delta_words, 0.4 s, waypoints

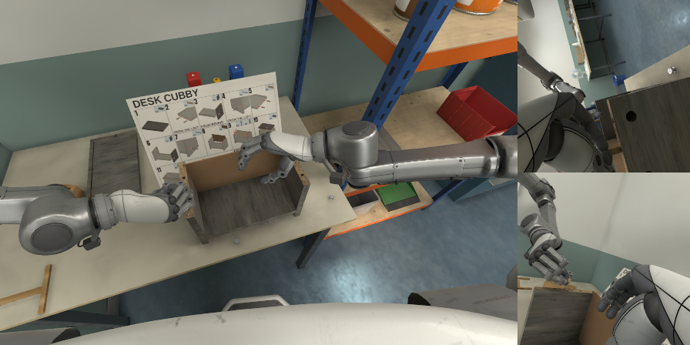R -9 472 318, -58 81 -13, -78 -49 40, 46, tips 14 20 134, 25 82 135, 6 82 135, -12 83 131. L -173 473 278, 30 44 85, -94 2 33, 0, tips 18 -43 123, 19 -60 123, 7 -48 70, -11 -46 62. Base. Head -5 56. Camera 1482, 0 83 56, 100 0 0

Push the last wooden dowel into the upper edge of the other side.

R left 1 up 1 tipaway 0 close 1t500499500 L down 3 tipaway 1 open 1t499495498i501504498m500500500r500500500 B501500500
